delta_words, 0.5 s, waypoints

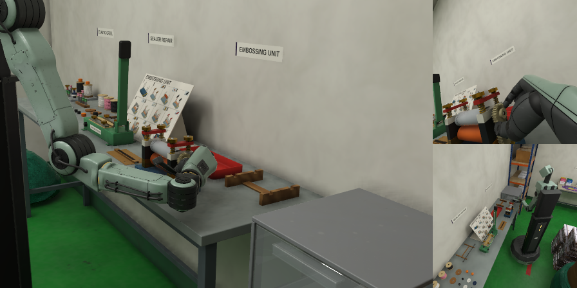R -74 424 1346, -36 32 88, 72 -50 48, 23, tips 18 26 149, 20 81 150, 8 54 76, -14 52 67. Base. Camera 534, 1 26 96, 100 -3 0

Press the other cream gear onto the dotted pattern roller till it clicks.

R left 13 away 19 tipaway 0 close 16t503531492i505471490m500499500r500500500 B500500499
